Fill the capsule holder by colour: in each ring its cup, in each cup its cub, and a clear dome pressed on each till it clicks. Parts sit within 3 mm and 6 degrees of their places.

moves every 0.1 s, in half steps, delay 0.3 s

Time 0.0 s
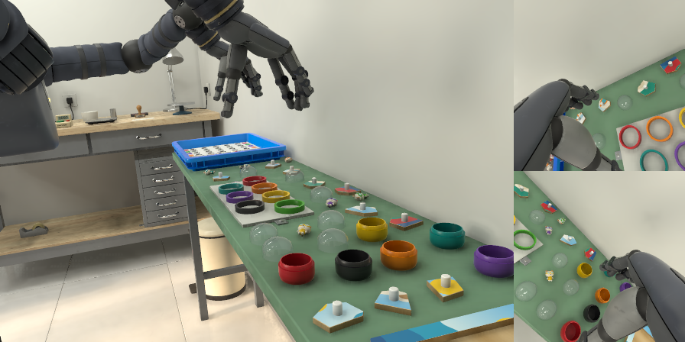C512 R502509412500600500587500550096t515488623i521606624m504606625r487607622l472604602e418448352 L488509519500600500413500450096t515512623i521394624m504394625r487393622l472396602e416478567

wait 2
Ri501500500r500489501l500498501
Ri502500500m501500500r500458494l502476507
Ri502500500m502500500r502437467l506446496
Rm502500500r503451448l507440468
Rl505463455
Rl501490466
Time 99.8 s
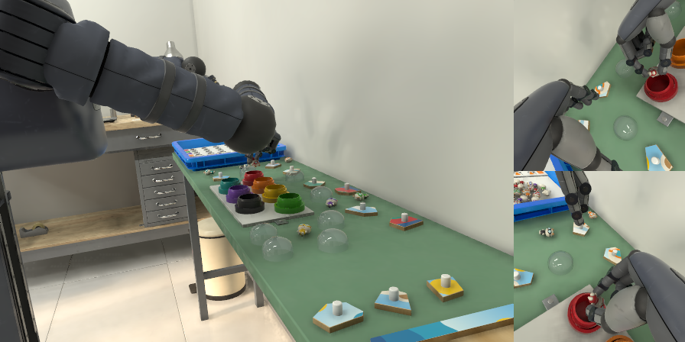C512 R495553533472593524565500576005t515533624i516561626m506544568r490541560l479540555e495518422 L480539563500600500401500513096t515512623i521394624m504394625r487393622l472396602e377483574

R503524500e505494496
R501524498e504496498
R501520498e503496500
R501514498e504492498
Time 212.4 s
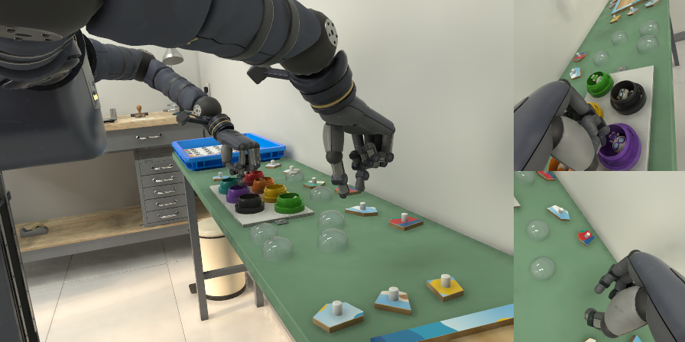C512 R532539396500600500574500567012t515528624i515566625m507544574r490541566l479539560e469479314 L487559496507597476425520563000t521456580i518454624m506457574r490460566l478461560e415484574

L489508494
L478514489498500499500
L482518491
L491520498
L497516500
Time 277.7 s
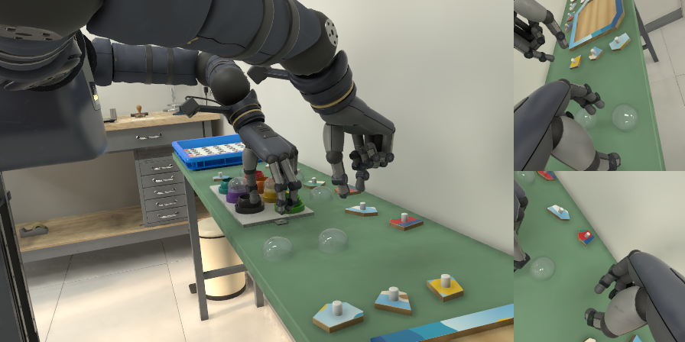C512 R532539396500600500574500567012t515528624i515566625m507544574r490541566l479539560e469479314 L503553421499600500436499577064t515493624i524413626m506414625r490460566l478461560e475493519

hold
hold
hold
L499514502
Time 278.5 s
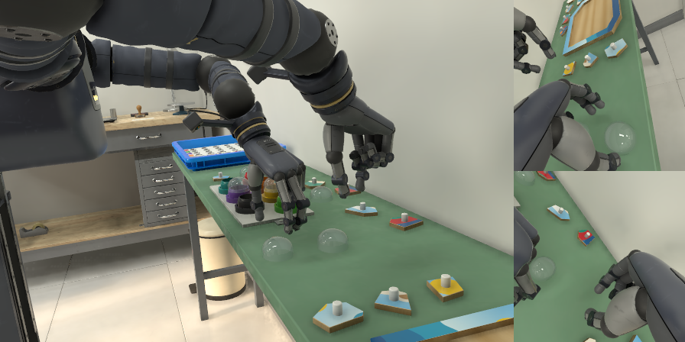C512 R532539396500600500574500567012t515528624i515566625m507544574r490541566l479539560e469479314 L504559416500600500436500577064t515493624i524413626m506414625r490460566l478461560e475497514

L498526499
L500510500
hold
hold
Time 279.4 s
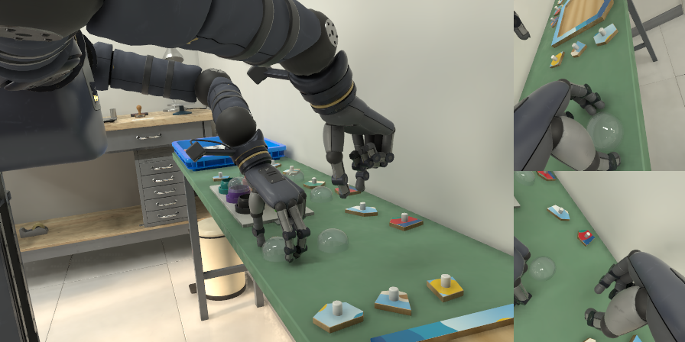C512 R532539396500600500574500567012t515528624i515566625m507544574r490541566l479539560e469479314 L504569416500600500436500577058t515490624i524416626m506417625r490460566l478461560e474504513

Lt500496500i500505500m500505500
Lt499501500i500505500m501500500
Li500506500
Li500506500
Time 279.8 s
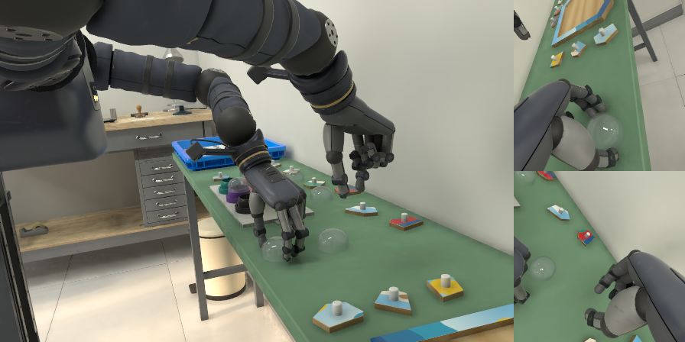C512 R532539396500600500574500567012t515528624i515566625m507544574r490541566l479539560e469479314 L504569416500600500436500577050t516487625i524422626m506422626r490460566l478461560e474504513

Lt500497500i500501500m500502500
Lt501491499i499501499m499504499r500500499l501500499
Lt501486499i499503499m499506499r500500497l501500497
Li499505499
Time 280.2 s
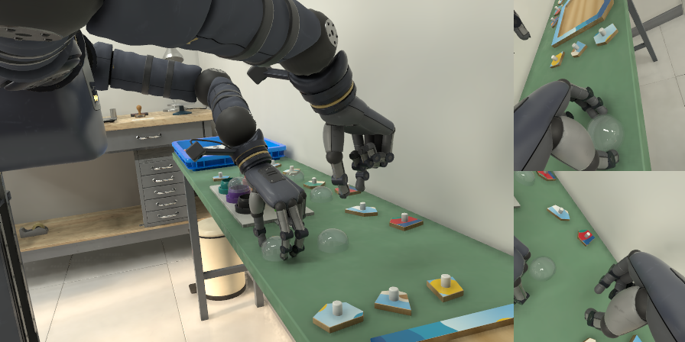C512 R532539396500600500574500567012t515528624i515566625m507544574r490541566l479539560e469479314 L504568416500600500436500577050t515489625i524426626m507422626r490460566l478461560e474504513

Lt501488499i500507499m500507499r500500497l501500497
Lr500500497l501500497
Lr500500497
Lr500500497l500500498
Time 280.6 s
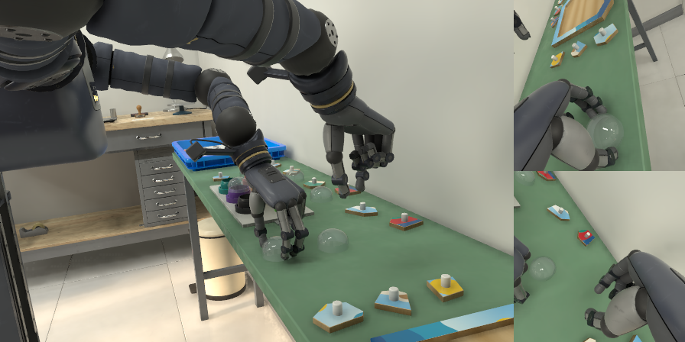C512 R532539396500600500574500567012t515528624i515566625m507544574r490541566l479539560e469479314 L504568416500600500436500577046t515485624i524425625m506423625r490460563l479461556e474504513

hold
L499496502i499506499r500499497l500499498
L497488508
L495472524
L492460544e495466544
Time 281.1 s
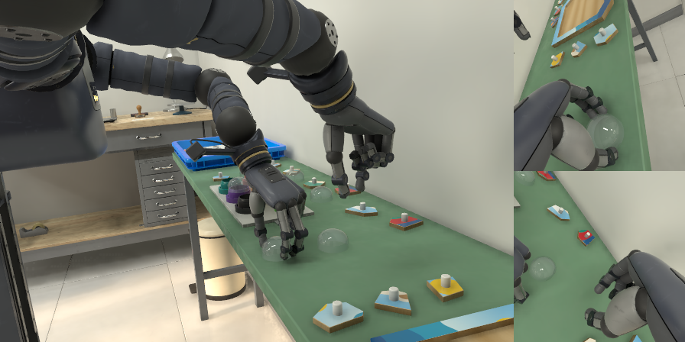C512 R532539396500600500574500567012t515528624i515566625m507544574r490541566l479539560e469479314 L504568416500600500436500577045t515485625i524426625m506424625r491460559l479461553e474504513

L487456568t500488498r499499499l500499499e484462571
L480462586e473464585
L479474597
L478486602r500498499l500499499
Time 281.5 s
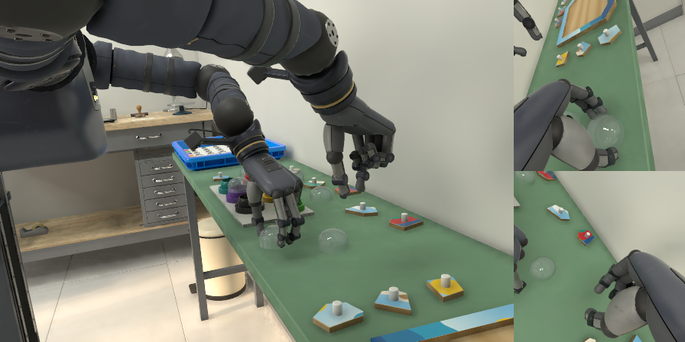C512 R532539396500600500574500567012t515528624i515566625m507544574r490541566l479539560e469479314 L502562423500600500436500577045t515486625i524426625m506424625r491460557l479460552e473498522

L477492603
L477492603e438476586
L479490604e431472581
L477492603e426472574
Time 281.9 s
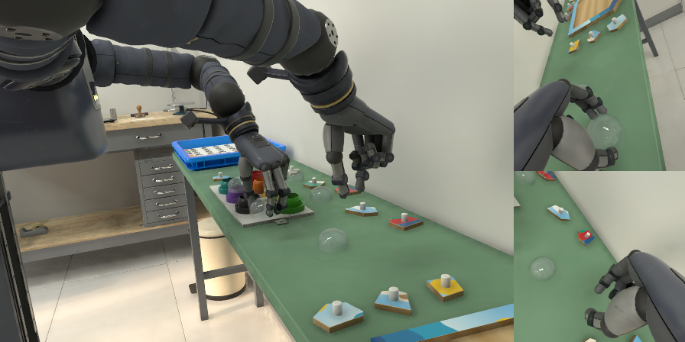C512 R532539396500600500574500567012t515528624i515566625m507544574r490541566l479539560e469479314 L498557444500600500436500577045t515485624i524426625m506424626r490458556l478458551e462493543

L480496593e429476564
L484500578e437484550
L490506550e459490531
L495508524
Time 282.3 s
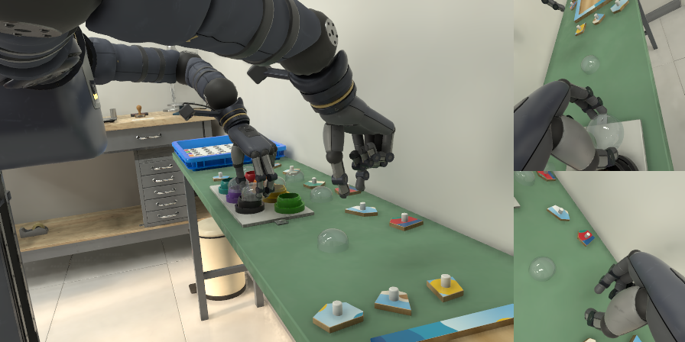C512 R532539396500600500574500567012t515528624i515566625m507544574r490541566l479539560e470478314 L493555466500600500436500577045t515485624i524426625m506424626r490457556l478458550e447488559

hold
hold
L500500500
hold
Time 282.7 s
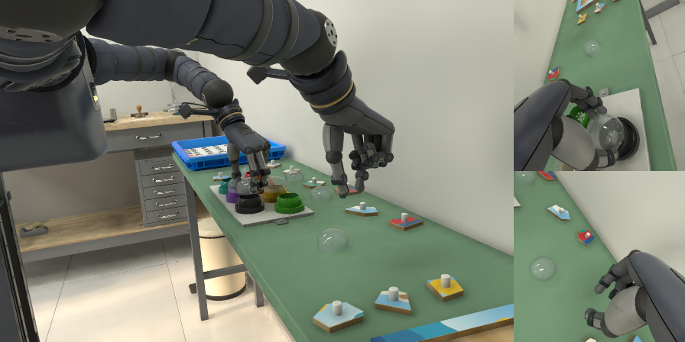C512 R532539396500600500574500567012t515528624i515566625m507544574r490541566l479539560e469479314 L492556476500600500436500577045t515485624i524426625m506424626r490457556l478458550e441487563

hold
L500506500
L497512500
L497514500
L499510502t499491499i499504499m500504498
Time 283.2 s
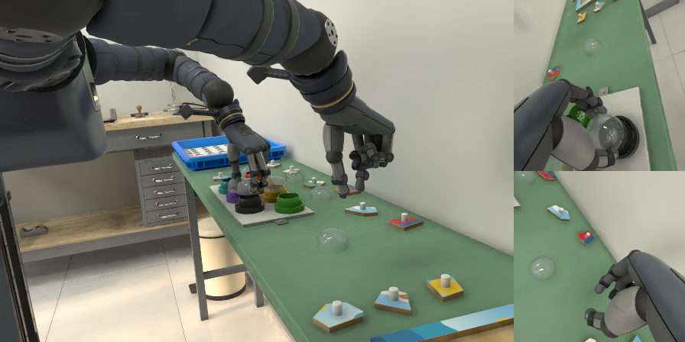C512 R532539396500600500574500567012t515528624i515566625m507544574r490541566l479539560e469479314 L492556476500600500436500577045t515485624i524426625m506424626r490457556l478458550e441487563

L500504500t500497500i500502500m500502500
Lt500501500i500499500m500499500
Lt501502500i500498500m500498500
Lt500503500i500496500m500497500
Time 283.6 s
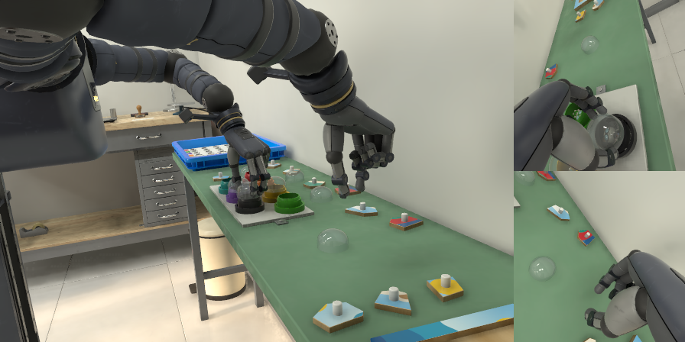C512 R532539396500600500574500567012t515528624i515566625m507544574r490541566l479539560e469479314 L491559476500600500436500577046t515486624i524426625m506424625r490457556l478458550e441488563

Lt500504500i500496500m500496500
Li500493500m500494500r500502504l500502504
Lt500501500r500501504l500501503
Lr500502507l501502505
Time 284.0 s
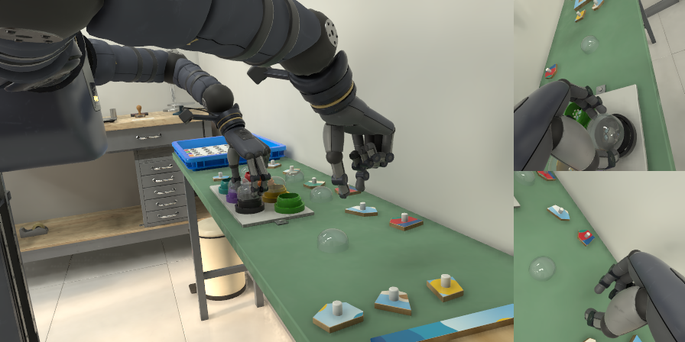C512 R532539396500600500574500567012t515528624i515566625m507544574r490541566l479539560e469479314 L491559476500600500436500577052t515489624i524422625m506421625r490457556l478458550e441488563

Ll500501503
Lr500500503
Lr500500502l500500502
Lr500500502
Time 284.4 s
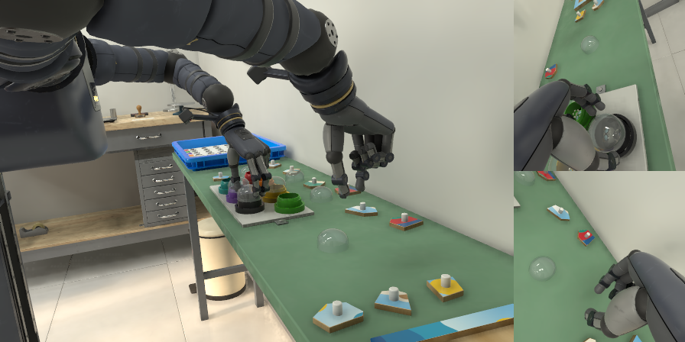C512 R532539396500600500574500567012t515528624i515566625m507544574r490541566l479539560e469479314 L491559476500600500436500577059t515491624i524417625m506416625r490459562l479460555e441488563

Lr500500502l501500502
hold
Lr500500501l500500502
L500504500l500500501
L502506501t500495500i500504500m500504500
Li500505500m500505500
L499502502t500495500i500505500m500505500
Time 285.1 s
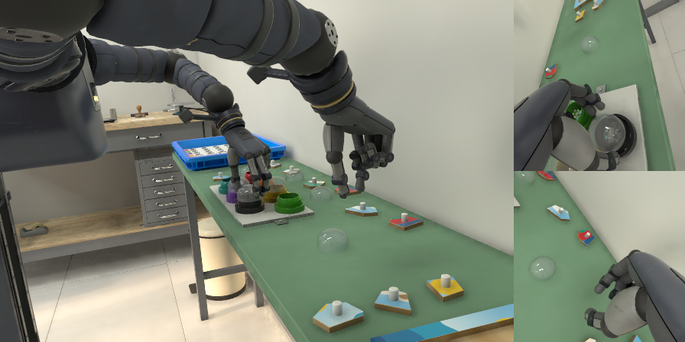C512 R532539396500600500574500567012t515528624i515566625m507544574r490541566l479539560e469479314 L491559476500600500436500577059t515491624i524416625m506416625r490460566l479461559e441488563

Lt500496500i500505500m500505500
Lt500496500i500505500m500505500
Lt500501500i500505500m500500499
Lt501494499i500502500m500502499r500500499
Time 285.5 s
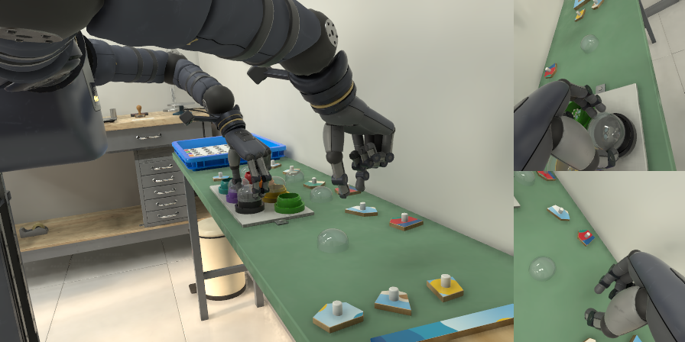C512 R532539396500600500574500567012t515528624i515566625m507544574r490541566l479539560e469479314 L491560476500600500436500577050t515486624i524421625m506421625r490460566l479461559e441489563

Lt501485498i499504499m500506498r500500497l500500498
Lt501479497i499507499m500509499l501500497
L500504500t501481497m500509498r500500497
L500510500t501481497i499510499m500510498r500500497l501499498
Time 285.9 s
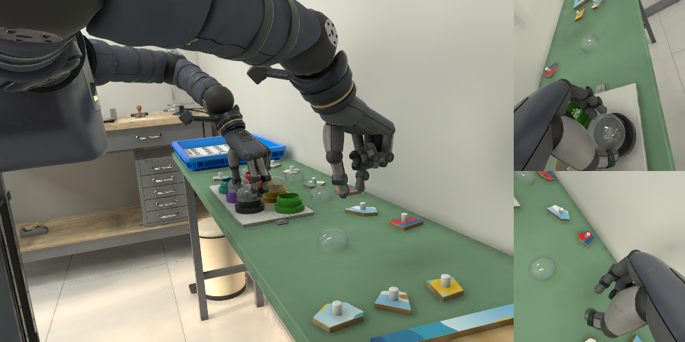C512 R532539396500600500574500567012t515528624i515566625m507544574r490541566l479539560e469479314 L491560476500600500436500577047t515486624i524424626m506422625r490460566l479461559e441489563

L500516500r500500497l501500498
L500520500499502502500r500500497l500500498
L500522500r500500497l500500498
L500526500
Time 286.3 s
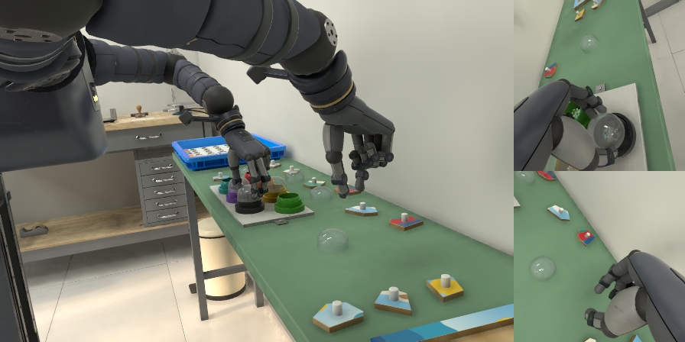C512 R532539396500600500574500567012t515528624i515566625m507544574r490541566l479539560e469479314 L491560476500600500436500577045t515484624i524424625m506423625r490460562l479460556e441489563

Li499509498r500499497l500499498
L499520502
L499512502
L499504502r499499499l500499499
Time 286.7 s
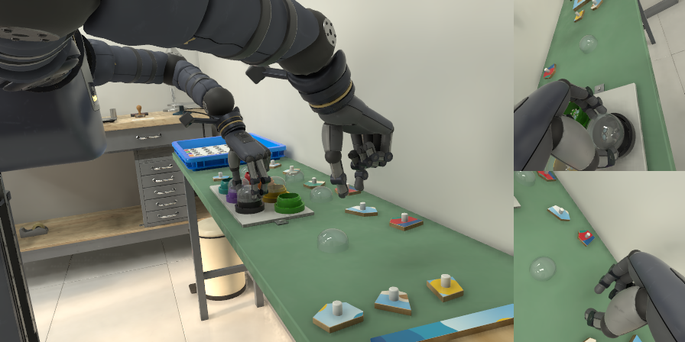C512 R532539396500600500574500567012t515528624i515566625m507544574r490541566l479539560e469479314 L491561476501600500436501577046t515486624i524426625m506424624r490460559l479460553e441490563

L499496502
L499490502
L500488500r500498499
L498488499
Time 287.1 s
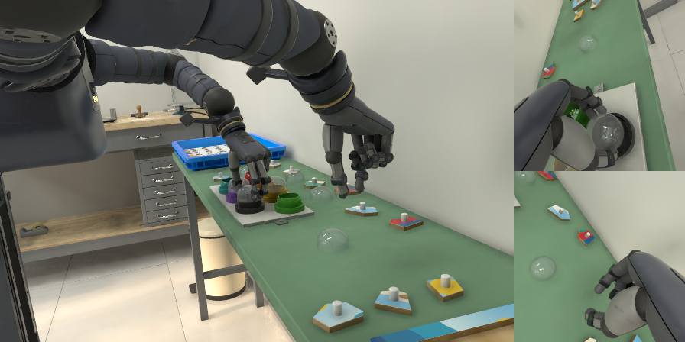C512 R532539396500600500574500567012t515528624i515566625m507544574r490541566l479539560e469479314 L491561476500600500436500577046t515486624i524425625m506424625r490458557l478459552e441489563

L498492499
hold
hold
hold
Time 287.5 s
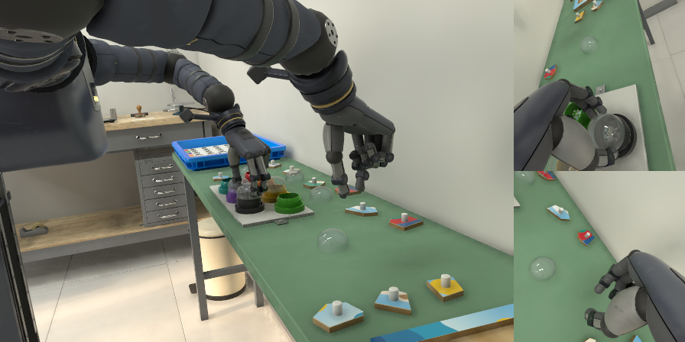C512 R532539396500600500574500567012t515528624i515566625m507544574r490541566l479539560e469479314 L491558476500600500436500577046t515485624i524425625m506424625r490457556l478458551e441488563

R503500490 L500502500
R507500478 L500504500
R513500460 L498508499
R518500443 L498510499t501485498i499507499m500507498
R519502434 L500508500t500495500i500502500m500503500
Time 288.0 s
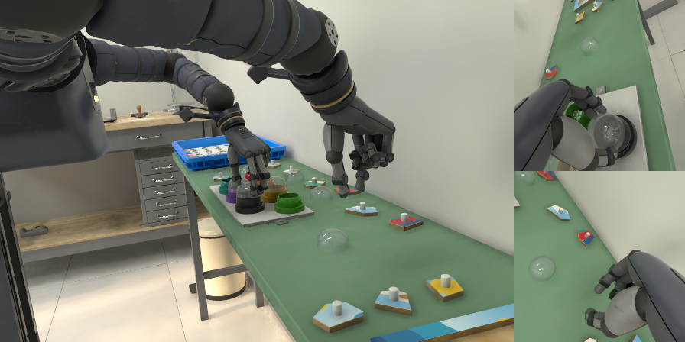C512 R532539394500600500574500567012t515528624i515566625m507544574r490541566l479539560e468480313 L491559476500600500436500577046t515485624i524425625m506424625r490457556l478458551e441488563

R518502436 Lt500501500i500499500m500499500
R513500452 Lt500502500i500498500m500498500
R510498470500500500500 Lt500503500i500497500m500497500
R505500486 L499500502t500504500i500496500m500496500
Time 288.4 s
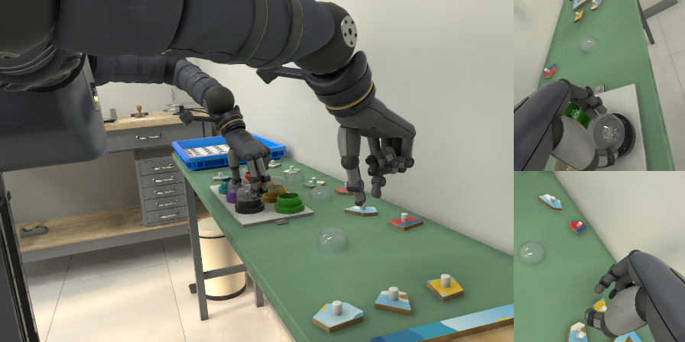C512 R536539382500600500574500567012t515528624i515566625m507544574r490541566l479539560e461482310 L491560476500600500436500577047t515486625i524424625m506423625r490457556l478458551e441489563

Li500494500m500495500r500502504l500501502
Lr500501503l500502505
Lt501500500r500502507l500501503
Lr500501504l500500502
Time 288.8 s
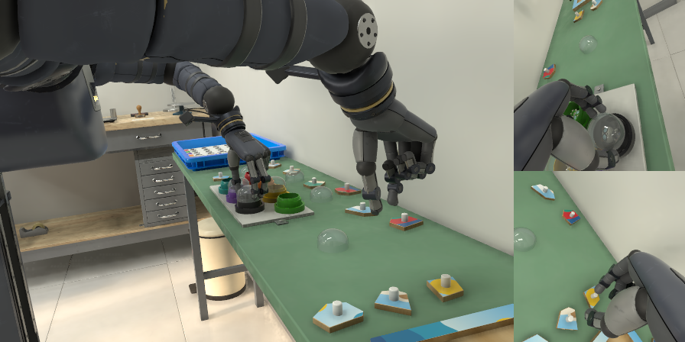C512 R538539377500600500574500567012t515528624i515566625m507544574r490541566l479539560e460483309 L491560476500600500436500577055t515490625i524420625m506419625r490457556l478458551e441489563

Lt500499500r500500504l501500502
L500494500r500500502
L501484498t500502500i500497500m500497500r500500502l500500502
L504468495r500500502l500500502
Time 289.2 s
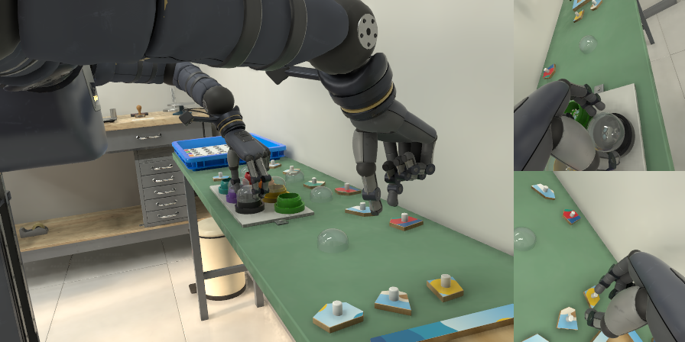C512 R538539377500600500574500567012t515528624i515566625m507544574r490541566l479539560e460483309 L491560476500600500436500577059t515491625i524417625m506417625r490459562l478460555e441489563

L509456484500498500500t500502500r500500502
L525460464500496500500r500501501e537476478
Re500498500 L539474442500494500500
R501500498 L551488426500494500500l500501501
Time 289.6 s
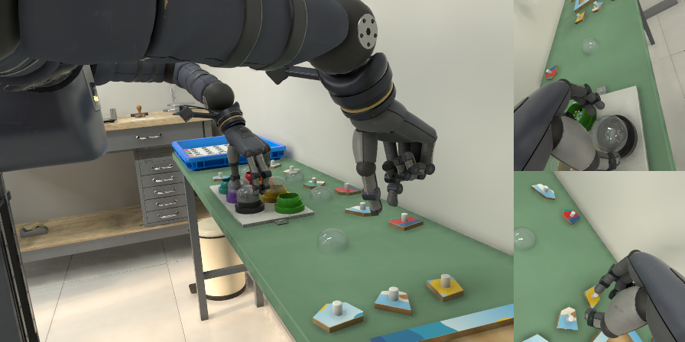C512 R538539377500600500574500567012t515528624i515566625m507544574r490541566l479539560e460483309 L492555475500600500436500577063t515492625i524414625m506414625r490459565l478460558e442486563

L556496419501492498500
L557500418500492500500
L558500416500492500500l501500500
L558500416500492500500
